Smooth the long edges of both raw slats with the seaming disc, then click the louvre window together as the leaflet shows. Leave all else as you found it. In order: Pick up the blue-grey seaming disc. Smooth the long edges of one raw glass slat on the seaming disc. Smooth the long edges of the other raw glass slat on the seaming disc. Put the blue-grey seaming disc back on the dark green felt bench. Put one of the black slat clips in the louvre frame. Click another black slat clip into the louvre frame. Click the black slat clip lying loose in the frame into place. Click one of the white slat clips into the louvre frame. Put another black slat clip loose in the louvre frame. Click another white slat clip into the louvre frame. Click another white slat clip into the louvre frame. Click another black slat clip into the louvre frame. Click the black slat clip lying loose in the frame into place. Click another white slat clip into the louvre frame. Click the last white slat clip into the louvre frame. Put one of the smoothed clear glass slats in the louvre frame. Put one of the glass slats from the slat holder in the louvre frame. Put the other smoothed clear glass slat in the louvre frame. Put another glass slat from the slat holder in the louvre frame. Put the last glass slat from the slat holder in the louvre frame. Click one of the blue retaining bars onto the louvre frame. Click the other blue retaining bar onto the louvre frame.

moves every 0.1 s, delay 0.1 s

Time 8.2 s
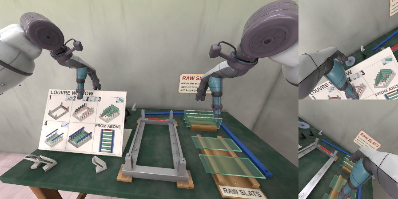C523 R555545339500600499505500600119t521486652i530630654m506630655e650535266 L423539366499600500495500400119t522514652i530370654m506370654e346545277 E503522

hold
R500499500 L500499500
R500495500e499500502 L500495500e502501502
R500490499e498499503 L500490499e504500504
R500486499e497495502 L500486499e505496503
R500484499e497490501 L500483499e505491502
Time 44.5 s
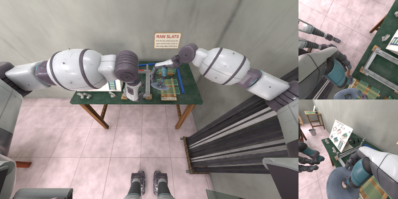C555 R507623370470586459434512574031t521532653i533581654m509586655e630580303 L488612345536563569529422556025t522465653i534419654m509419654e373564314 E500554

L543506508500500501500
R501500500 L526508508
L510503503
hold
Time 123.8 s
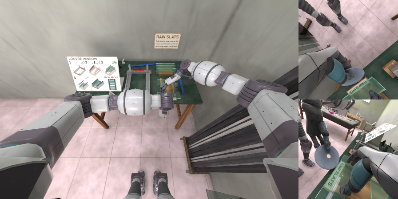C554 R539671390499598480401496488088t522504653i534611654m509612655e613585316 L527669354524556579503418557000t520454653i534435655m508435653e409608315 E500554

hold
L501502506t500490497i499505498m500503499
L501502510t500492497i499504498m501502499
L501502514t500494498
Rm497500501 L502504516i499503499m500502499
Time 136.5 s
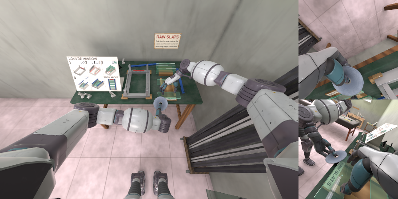C554 R540671390500598480401497486086t521505653i534611654m509611654e613585317 L517685362498508600491401508000t507458652i532439653m509437653e415620307 E500554

Rt504498500 L558506506t519465488m498511493
Rm497507502 L562506507t512463486m497509494
Rm497507502 L562507507t504461485
Rm497507502 L545507506t498461485m499506497
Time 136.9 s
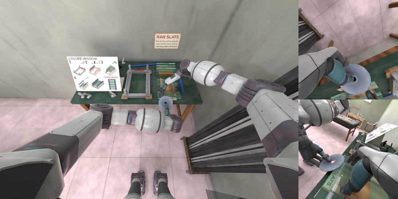C554 R539671390500598480401497486086t521504653i534611654m509611654e612585317 L536685363495507600491401506002t525462655i531438653m508441651e432623308 E500554

L502508505e502497504
Rm498507502 L462508505t496461485e462493505
L440508505e442491502
Rt504496501 L436508505e439490499
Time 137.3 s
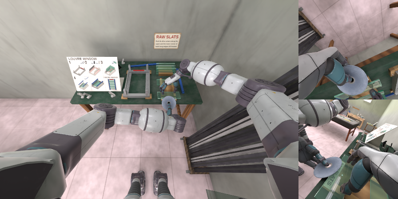C554 R539671390499598480401497486087t522505653i534611654m508613654e612585317 L532685362496507600491401507001t511460653i531439653m509438653e430623309 E500554

L436507505t512463487m499509494e441489496
L454507505e459492497
Rt503496500m499505502 L497507505t518465488m498511493e501500501
Rm499504501 L538507506e540508505
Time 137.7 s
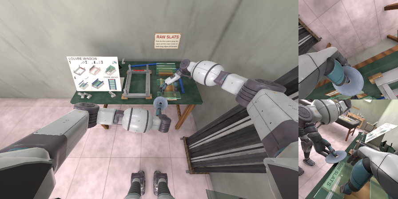C554 R539670390500598480401497486087t522504654i534611654m508612654e613585317 L517685362498508600491401508000t507458652i532439653m510437653e415620308 E500554

Rt500502500i500498500m500500501 L559506506t518465488e559510505
Rt500507500i500497500m500498500 L562506507e563508503
Rt500506500 L562507507t504461486m499507496e562506501
Rt500504500 L545508506t499461485e545503501
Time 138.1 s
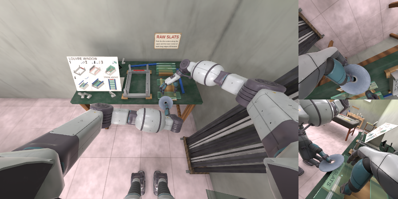C554 R539671390500598480401497487086t522504653i534609654m509613654e612585317 L536685363495507600491401506002t524462655i531438653m508441651e432623309 E500554

Ri500501500m500497501 L503508504t496461485
Rt500503500m500498501 L462508504
Ri500502500 L440508505
Rt500501501 L436507505
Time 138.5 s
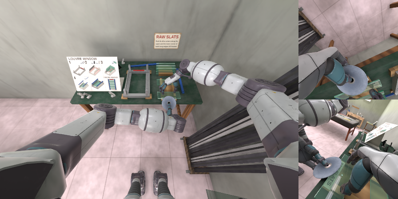C554 R539671390500598480401498487087t522505652i534610654m509614653e612585317 L532685362496507600491401507001t510460653i531439653m507438652e430623308 E500554

L436507505t512464487m500510494
Rt500501501m500498502 L454507505
L498507506t516465488e502498503
L538507506e541505507
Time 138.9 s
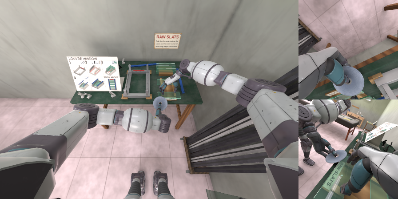C554 R539671390500598480401498487087t522504653i534611654m509613653e613584317 L515685362498508600491401508000t507459652i531439653m509438652e414620307 E500554

L559506506t516464487e559509507
L563506507e562508504
Ri500501500 L563507506t503461485m499506496e562506501
L553507506t498461485m499505497e553503500
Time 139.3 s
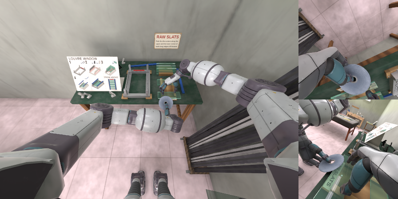C554 R539671390500598480401498487088t522503653i534611654m510612653e612585317 L539685363495506600491401506002t524462655i531439653m509441651e438623309 E500554

L532507505
L512508504t496461485
hold
L502508505t495461484
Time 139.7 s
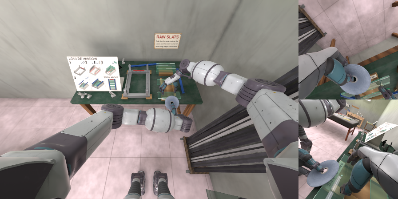C554 R539671390500598480401498487088t522503653i534611654m510612653e613585317 L547685363494507600491401506002t523462655i531439653m508441651e446624309 E500554

L494508505
L473508504t494461484
L451508504
L439508505
